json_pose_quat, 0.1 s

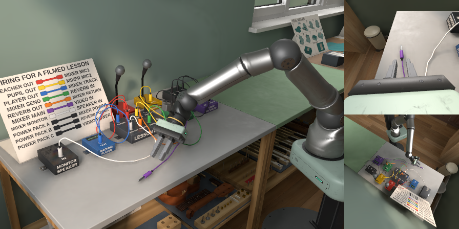R 726 -15 53, 60 46 -65, 61 -79 0, 24. Base. Camera 994 938 687, -28 -86 -43, -95 30 3
{"arm": {"position": [0.726, -0.015, 0.053], "rotation": [0.135, -0.860, -0.292, -0.397], "gripper": 0.024}, "base": [0.000, 0.000, 0.000]}

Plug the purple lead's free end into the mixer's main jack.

{"arm": {"position": [0.731, -0.012, 0.052], "rotation": [0.138, -0.859, -0.290, -0.399]}}
